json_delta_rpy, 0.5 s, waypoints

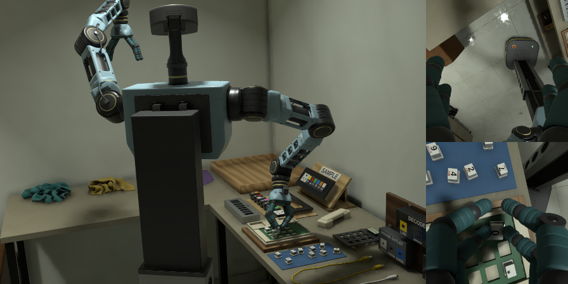R 282 -280 85, -55 1 -84, -30 93 20, 9, tips 19 -13 131, 19 12 131, -19 14 131, -19 -14 131. L 472 346 710, 0 0 -100, 0 -100 0, 112, tips 19 66 131, 19 -66 131, -19 -66 131, -19 66 131. Base. Camera -1552 -482 836, 95 22 -22, 22 -97 -6

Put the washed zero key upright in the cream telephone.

{"right": {"position": {"x": 29.3, "y": 26.7, "z": -9.9}, "rotation": {"roll": 2.4, "pitch": 3.0, "yaw": 10.1}, "index": {"index_x": 0.0, "index_y": -0.2, "index_z": 0.3}, "middle": {"middle_x": 0.0, "middle_y": -6.0, "middle_z": -2.0}, "ring": {"ring_x": 0.0, "ring_y": 6.0, "ring_z": -1.0}}, "left": {"position": {"x": -2.4, "y": 1.3, "z": 0.6}, "rotation": {"roll": -0.1, "pitch": -0.1, "yaw": 0.0}}, "base": {"forward": -0.1, "left": 0.0, "turn_left": 0.0}}
